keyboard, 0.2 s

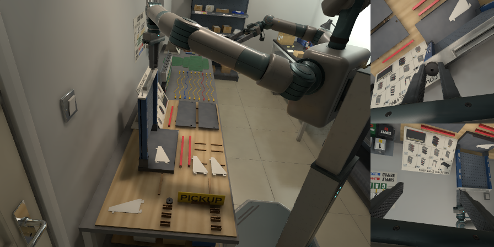R 329 361 1605, -85 47 -25, 22 -13 -97, 126. L -132 426 1240, 0 100 0, -48 0 -88, 27. Base. Camera 861, 4 53 85, 100 -7 0

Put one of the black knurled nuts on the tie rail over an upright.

L> f2 x10
